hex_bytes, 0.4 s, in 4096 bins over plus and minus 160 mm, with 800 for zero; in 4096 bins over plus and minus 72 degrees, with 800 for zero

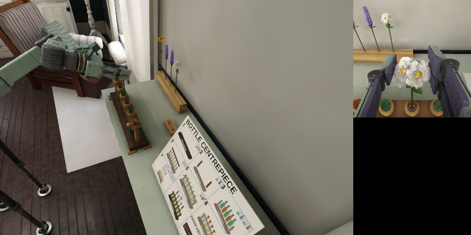R -187 446 709, 83 40 39, 42 0 -91, 45. Base. Camera 781, 4 70 71, 100 -6 0

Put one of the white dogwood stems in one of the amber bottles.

5948019108027FA806BAD800800800
